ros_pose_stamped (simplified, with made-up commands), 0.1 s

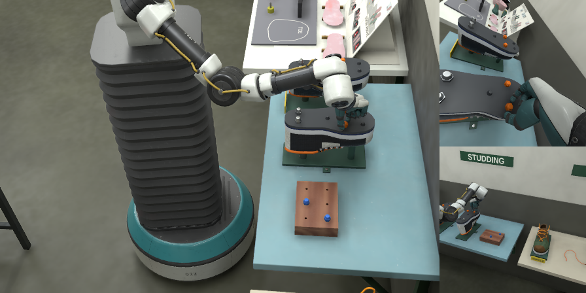R 563 -366 182, 0 -1 -100, 59 81 -1, 14, tips 15 27 124, 16 68 126, 7 43 74, -10 40 66, -22 39 60. Base. Camera 264 -1600 1338, -4 71 -70, 100 -2 -8
pose: {position: {x: 0.5632, y: -0.3657, z: 0.1819}, orientation: {x: -0.310, y: -0.951, z: 0.003, w: 0.001}}
gripper: {position: 0.0138}
thumb: {thumb_x: 0.0151, thumb_y: 0.0267, thumb_z: 0.1241}
index: {index_x: 0.0156, index_y: 0.0676, index_z: 0.1256}
middle: {middle_x: 0.0067, middle_y: 0.0434, middle_z: 0.0740}
ring: {ring_x: -0.0098, ring_y: 0.0401, ring_z: 0.0660}
little: {little_x: -0.0216, little_y: 0.0393, little_z: 0.0598}
base: {forward: 0.0000, left: 0.0000, turn_left: 0.000}

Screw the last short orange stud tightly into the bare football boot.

pose: {position: {x: 0.5634, y: -0.3653, z: 0.1810}, orientation: {x: -0.181, y: -0.984, z: 0.002, w: 0.001}}
gripper: {position: 0.0140}
thumb: {thumb_x: 0.0156, thumb_y: 0.0265, thumb_z: 0.1241}
index: {index_x: 0.0154, index_y: 0.0679, index_z: 0.1257}
middle: {middle_x: 0.0067, middle_y: 0.0435, middle_z: 0.0742}
ring: {ring_x: -0.0099, ring_y: 0.0401, ring_z: 0.0657}
little: {little_x: -0.0210, little_y: 0.0394, little_z: 0.0597}
